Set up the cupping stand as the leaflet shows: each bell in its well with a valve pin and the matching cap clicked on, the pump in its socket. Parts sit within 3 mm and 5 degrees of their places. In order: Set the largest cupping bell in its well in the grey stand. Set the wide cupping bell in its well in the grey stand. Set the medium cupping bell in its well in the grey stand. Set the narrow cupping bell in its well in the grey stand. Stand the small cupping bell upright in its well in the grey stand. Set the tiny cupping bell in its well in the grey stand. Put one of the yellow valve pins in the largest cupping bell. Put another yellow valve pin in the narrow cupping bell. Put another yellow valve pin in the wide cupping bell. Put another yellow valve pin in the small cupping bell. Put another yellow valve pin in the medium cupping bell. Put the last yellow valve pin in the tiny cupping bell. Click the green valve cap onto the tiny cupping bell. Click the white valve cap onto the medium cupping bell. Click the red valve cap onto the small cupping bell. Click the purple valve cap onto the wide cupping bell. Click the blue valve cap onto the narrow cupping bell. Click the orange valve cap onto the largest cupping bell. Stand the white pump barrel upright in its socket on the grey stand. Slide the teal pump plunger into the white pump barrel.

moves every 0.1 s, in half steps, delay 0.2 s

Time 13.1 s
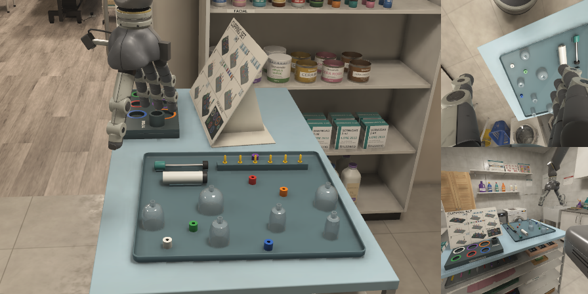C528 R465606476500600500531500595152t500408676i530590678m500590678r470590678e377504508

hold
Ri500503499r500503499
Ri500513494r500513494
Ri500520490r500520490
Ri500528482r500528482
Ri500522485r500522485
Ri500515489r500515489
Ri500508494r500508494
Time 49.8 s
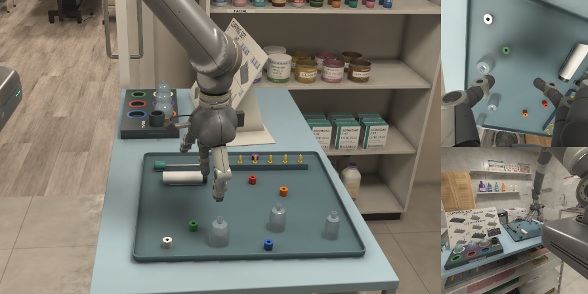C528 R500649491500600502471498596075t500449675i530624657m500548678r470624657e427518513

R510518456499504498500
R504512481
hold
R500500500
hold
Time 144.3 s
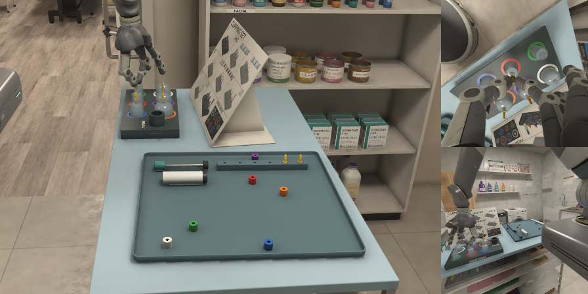C528 R439649642505599509549490586001t500485675i530598675m500509678r470595677e384517579

hold
R502506499
R502512499
R500512500
R499508498
R499504498
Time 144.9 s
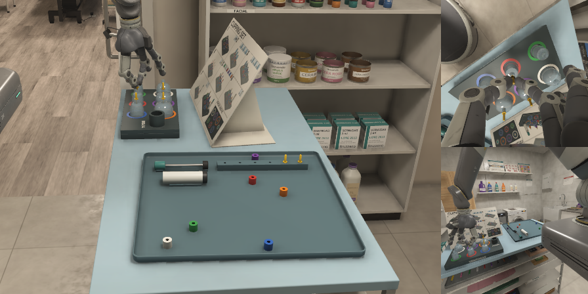C528 R439650642505599509549490586001t500485675i530598675m500509678r470595677e385518580

hold
hold
Rt500505498i500499500m500492496
R500498500t500502500m500497499
R500496500t500499500i500501500m500501500
R502494499t500498500i500501500m500502500
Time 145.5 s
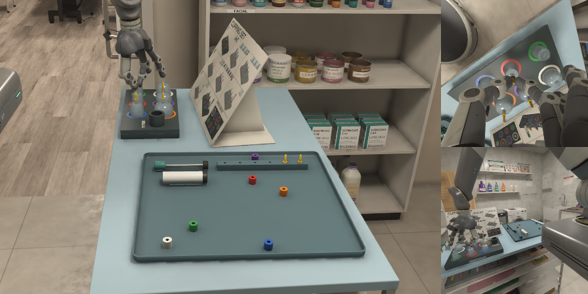C528 R439651642505599509549490586001t500485675i530598675m500509678r470595677e385518580

R507480493t500497500m500503500
R517464486t500495500m500504500
R537448472t500489500i500513492m500512500r500515492
R553438461t500492500i500519488r500522487
R564434452t500495500i500520487r500522486
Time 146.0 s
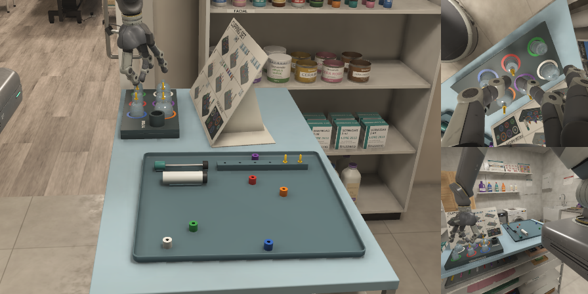C528 R442645640506599509549490586009t500481675i530599675m500513678r470595677e385516578

R566436448i500513490r500515489
R568440442i500509493r500510492
R570446439i500506495r500507494
R572454435
R574460434i500502498e520496480
